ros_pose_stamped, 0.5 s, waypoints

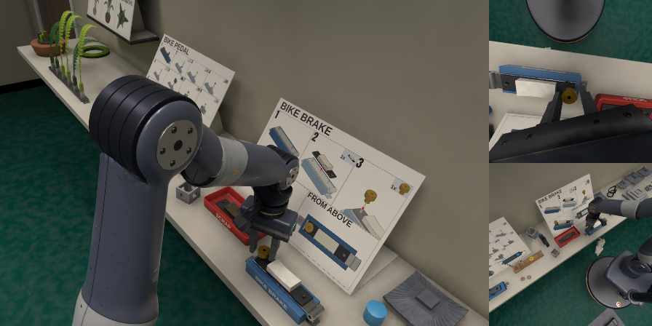R 449 4 69, -1 1 -100, -23 97 1, 35. Base. Camera -43 -302 702, 65 50 -57, 64 -77 6
pose: {position: {x: 0.4491, y: 0.0036, z: 0.0686}, orientation: {x: 0.118, y: -0.993, z: -0.006, w: 0.006}}
gripper: {position: 0.0348}
base: {forward: 0.0000, left: 0.0000, turn_left: 0.000}

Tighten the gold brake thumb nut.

pose: {position: {x: 0.4507, y: 0.0008, z: 0.0688}, orientation: {x: 0.620, y: -0.785, z: -0.004, w: 0.001}}
gripper: {position: 0.0358}
base: {forward: 0.0002, left: 0.0000, turn_left: 0.000}
